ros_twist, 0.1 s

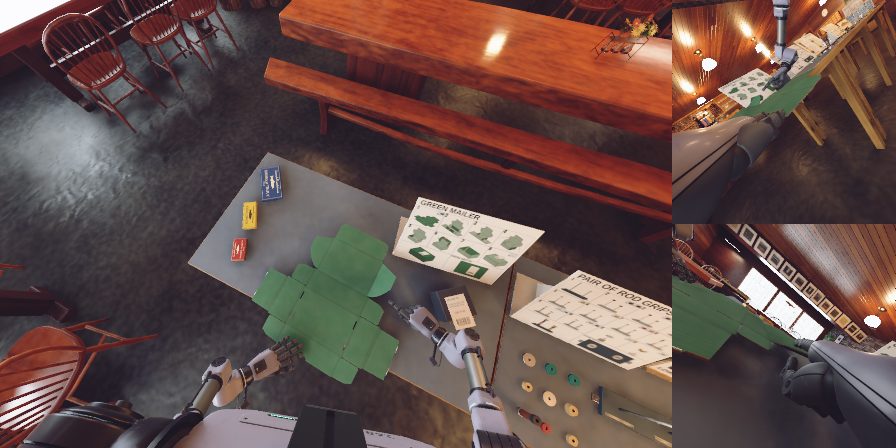R 251 -259 795, 29 38 -88, 53 70 48, 0, tips 31 83 88, 30 143 97, 5 40 64, -11 38 59, -27 36 54. L 19 194 743, 20 -28 -94, -53 77 -35, 30, tips 55 -104 74, 30 -143 97, 5 -155 100, -20 -146 96, -45 -123 84. Base. Head 8 68. Camera 216 8 1766, 36 5 -93, 14 -99 0

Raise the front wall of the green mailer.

right_twist: {linear: {x: 0.000, y: 0.000, z: 0.000}, angular: {x: 0.00, y: 0.00, z: 0.00}}
right_gripper: {position: 0.000}
right_thumb: {thumb_x: 0.000, thumb_y: 0.000, thumb_z: 0.000}
right_index: {index_x: 0.000, index_y: 0.000, index_z: 0.000}
right_middle: {middle_x: 0.000, middle_y: 0.000, middle_z: 0.000}
right_ring: {ring_x: 0.000, ring_y: 0.000, ring_z: 0.000}
right_little: {little_x: 0.000, little_y: 0.000, little_z: 0.000}
left_twist: {linear: {x: 0.000, y: -0.009, z: -0.013}, angular: {x: 0.00, y: 0.00, z: 0.00}}
left_gripper: {position: 0.030}
left_thumb: {thumb_x: 0.000, thumb_y: 0.000, thumb_z: 0.000}
left_index: {index_x: 0.000, index_y: 0.000, index_z: 0.000}
left_middle: {middle_x: 0.000, middle_y: 0.000, middle_z: 0.000}
left_ring: {ring_x: 0.000, ring_y: 0.000, ring_z: 0.000}
left_little: {little_x: 0.000, little_y: 0.000, little_z: 0.000}
cmd_vel: {linear: {x: 0.000, y: 0.000}, angular: {z: 0.00}}
head: {pan: 0.00, tilt: 0.00}
